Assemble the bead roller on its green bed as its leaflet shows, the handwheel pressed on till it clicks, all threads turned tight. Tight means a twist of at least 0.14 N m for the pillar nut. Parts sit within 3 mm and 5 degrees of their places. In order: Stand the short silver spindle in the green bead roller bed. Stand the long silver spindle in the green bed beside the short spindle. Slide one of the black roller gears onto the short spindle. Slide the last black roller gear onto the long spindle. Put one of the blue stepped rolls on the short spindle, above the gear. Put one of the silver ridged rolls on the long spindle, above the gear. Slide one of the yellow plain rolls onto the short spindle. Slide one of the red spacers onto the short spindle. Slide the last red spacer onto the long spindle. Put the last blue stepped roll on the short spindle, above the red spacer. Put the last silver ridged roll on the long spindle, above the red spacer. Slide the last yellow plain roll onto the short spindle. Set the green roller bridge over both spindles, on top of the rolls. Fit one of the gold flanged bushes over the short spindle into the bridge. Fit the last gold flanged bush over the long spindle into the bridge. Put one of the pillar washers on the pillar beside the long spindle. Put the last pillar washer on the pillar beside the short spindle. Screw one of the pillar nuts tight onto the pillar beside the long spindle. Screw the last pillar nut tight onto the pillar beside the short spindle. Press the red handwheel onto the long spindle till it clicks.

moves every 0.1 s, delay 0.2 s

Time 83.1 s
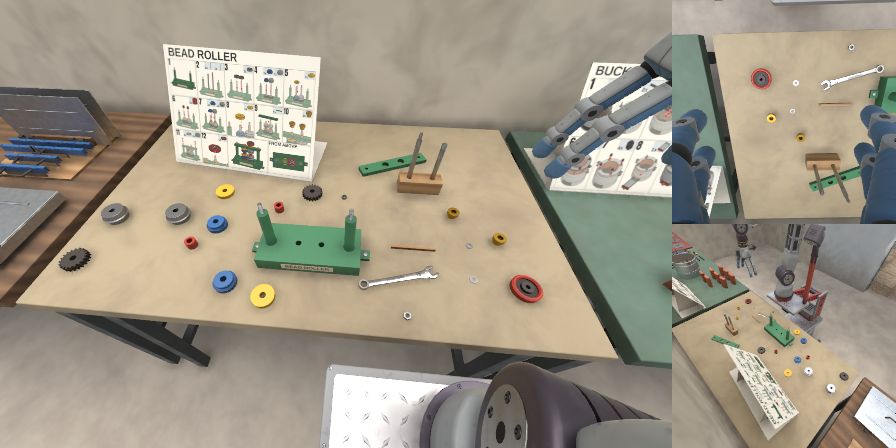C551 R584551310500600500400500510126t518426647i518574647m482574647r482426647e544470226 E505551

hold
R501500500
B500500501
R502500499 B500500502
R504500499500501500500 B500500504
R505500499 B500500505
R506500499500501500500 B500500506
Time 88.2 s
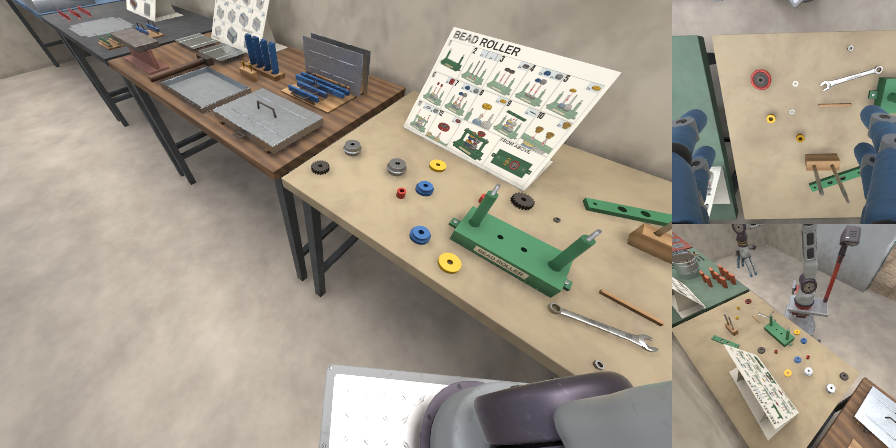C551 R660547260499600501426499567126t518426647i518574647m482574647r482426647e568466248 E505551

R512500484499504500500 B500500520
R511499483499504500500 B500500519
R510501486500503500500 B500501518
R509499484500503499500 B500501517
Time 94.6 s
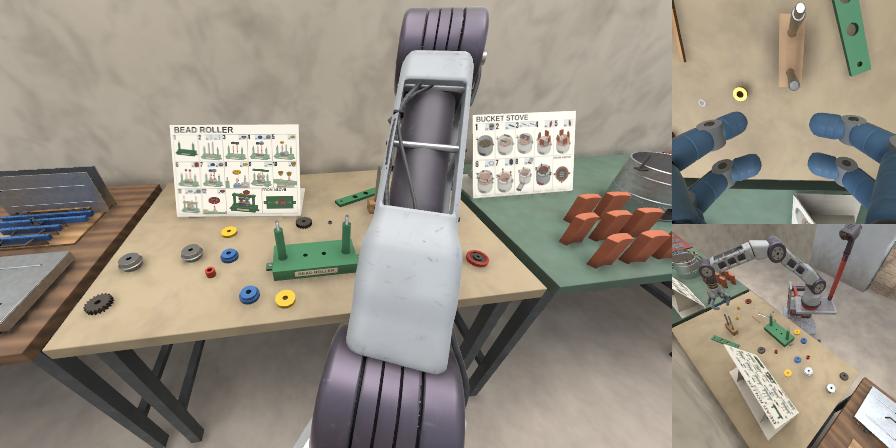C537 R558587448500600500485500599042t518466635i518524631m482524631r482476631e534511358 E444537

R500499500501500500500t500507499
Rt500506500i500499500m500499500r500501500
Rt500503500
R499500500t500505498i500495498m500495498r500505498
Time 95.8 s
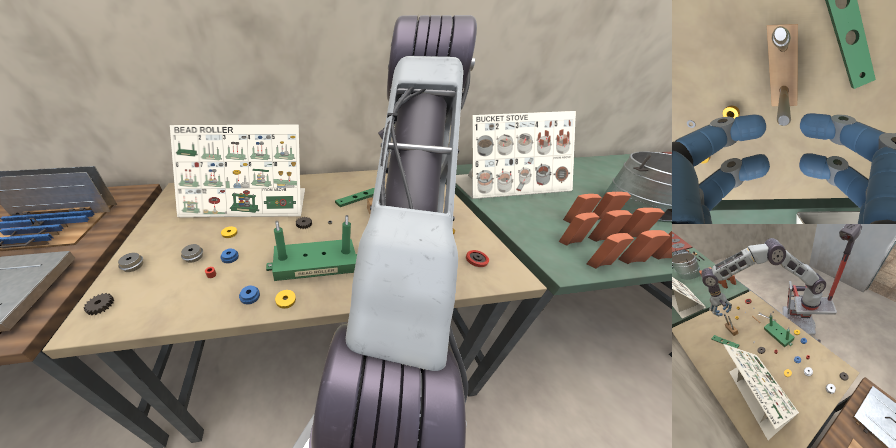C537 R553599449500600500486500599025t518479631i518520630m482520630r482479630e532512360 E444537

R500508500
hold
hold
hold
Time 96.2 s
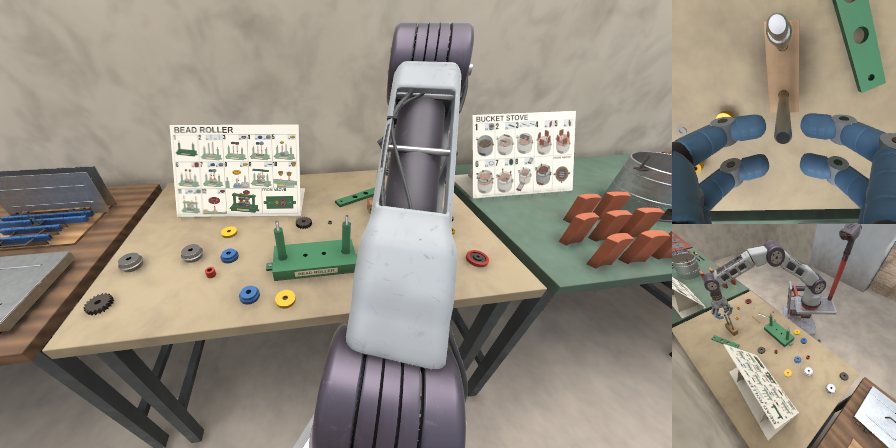C537 R553603449500600500486500599025t518479631i518521630m482521630r482479630e532513361 E444537

Rt500502500i500499500m500499500r500502500
Rt500506500i500495500m500495500r500505500
hold
Ri500495500m500495500r500505500
Rt500502500i500495500m500495500r500505500
Rt500502500i500495500m500495500r500505500
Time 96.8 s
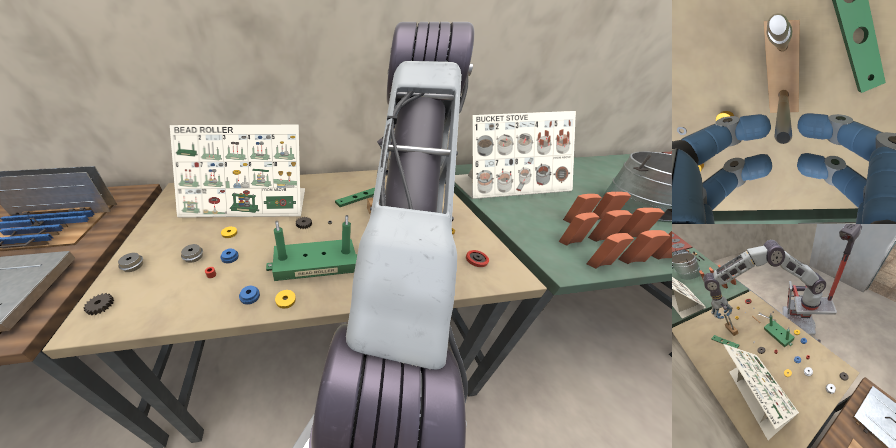C537 R553603449500600500486500599016t518485631i518517630m482517630r482483630e532513361 E444537

Rt500503500i500495500m500495500r500505500
Rt500503500i500495500m500495500r500505500
Rt500499500i500501500m500495500r500505500
Ri500501500m500495500r500505500
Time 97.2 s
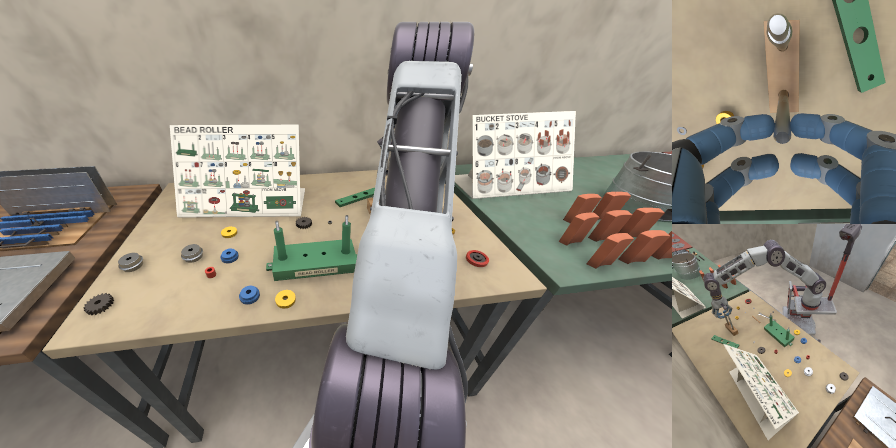C537 R553603449500600500486500599009t518487631i518512631m482511630r482489631e532513361 E444537

Rm500495500r500505500
Rt500504498i500494497m500497498r500503498
Rt500510495i500486492m500490492r500510492
Rt500514492i500480488m500483487r500517487
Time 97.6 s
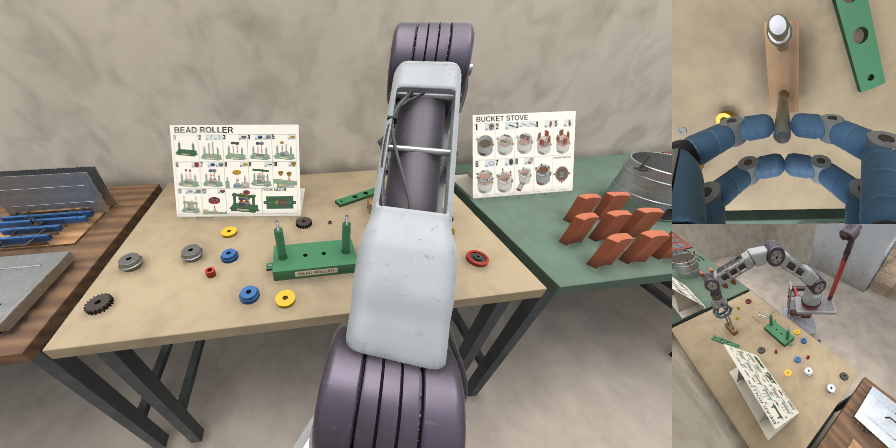C537 R553603449500600500486500599011t518486631i518513631m482507631r482493631e532513361 E444537

R500499500t500514492i500480487m500483487r500518487
R500493500i500479487
R500485500m500483489
R500471500
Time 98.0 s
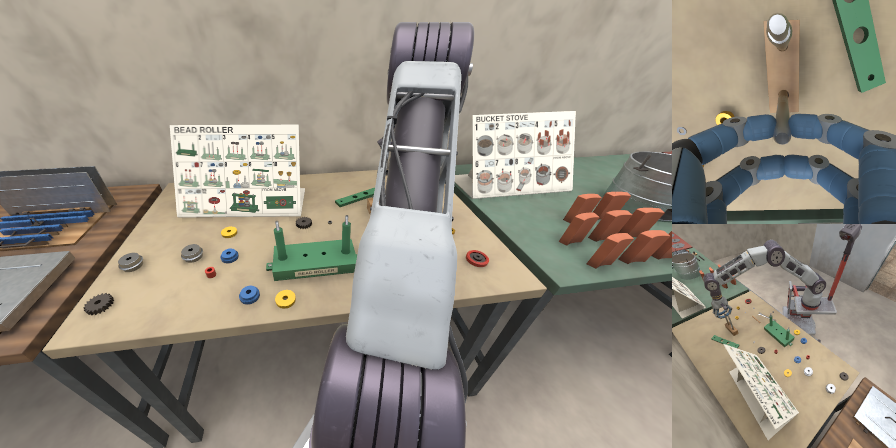C537 R553603449500600500486500599006t518488630i518511630m482505629r482495629e532513360 E444537

R500461499t500513491
R498458498
R494463494
R483472483
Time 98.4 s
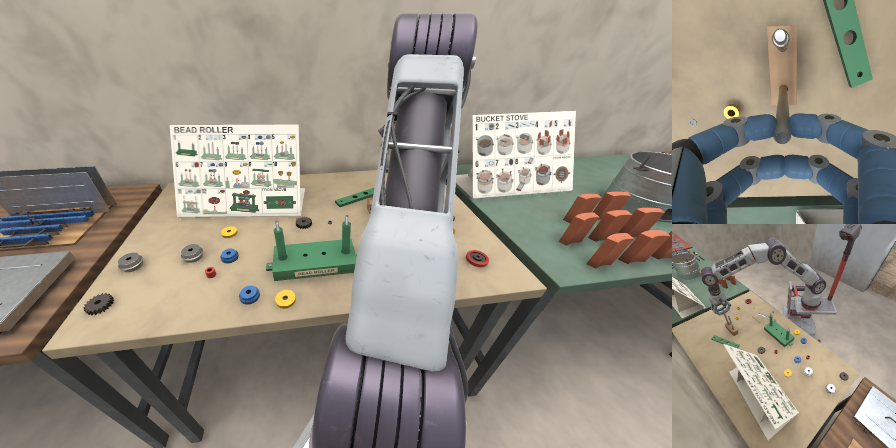C537 R553590448500600500486500599006t518488631i518511631m482505629r482495629e531509358 E444537

R471480471
R460490461
R455496455
R453500453
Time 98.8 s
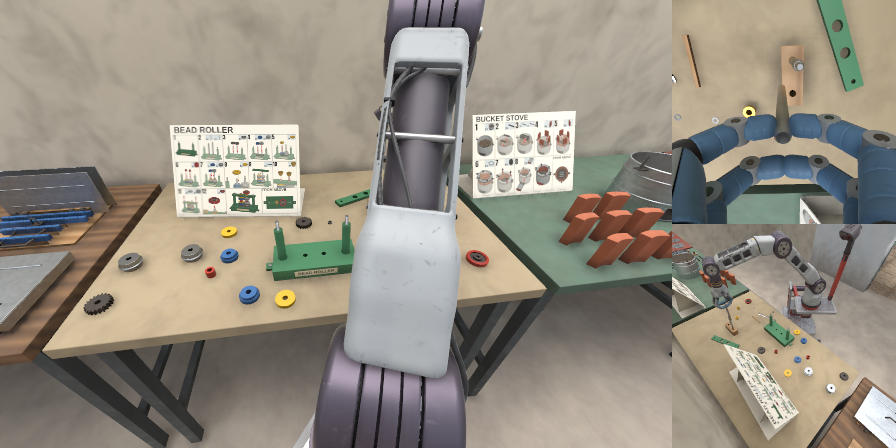C537 R544580440500600500486500599006t518488631i518511631m482505629r482495629e524496347 E444537

R453503453
R453505453
R453506453
R454507454
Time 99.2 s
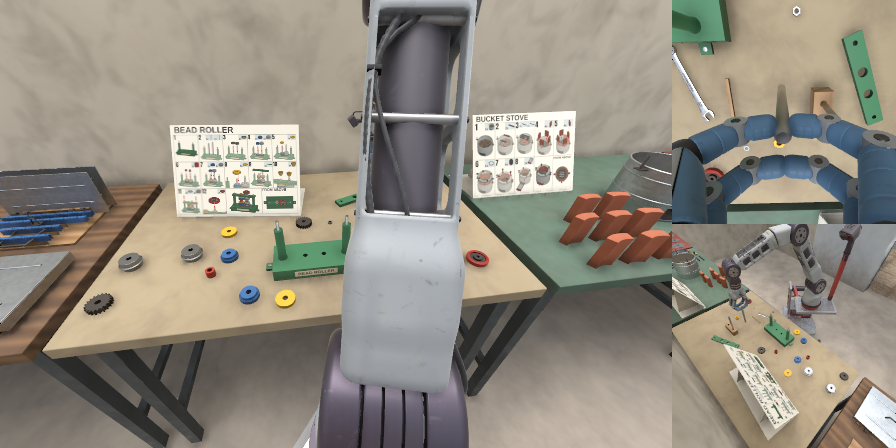C537 R524581420500600500486500599006t518488631i518511631m482505629r482495629e515484329 E444537

R454508454
R453509454
R454510455
R458509459
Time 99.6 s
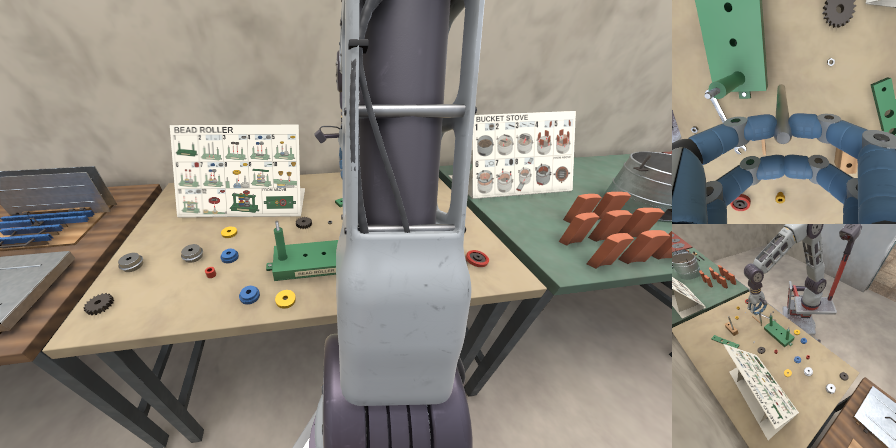C537 R505584400501600500486500599006t518488631i518511631m482505629r482495629e509477315 E444537

R464508464
R475506475
R485504485
R493501493
